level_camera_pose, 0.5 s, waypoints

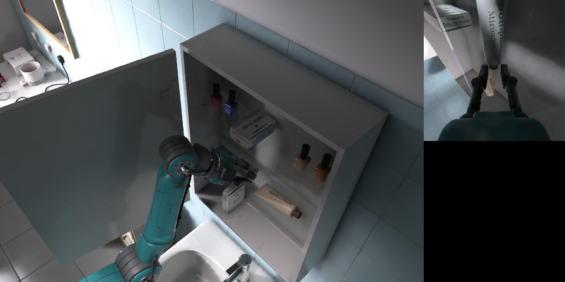R 84 770 594, 72 64 27, 44 -72 54, 26. Camera 2203, -1 73 68, 100 1 0
R521693398572564527544428554026

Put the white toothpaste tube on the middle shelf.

R505688385586538533521413545093
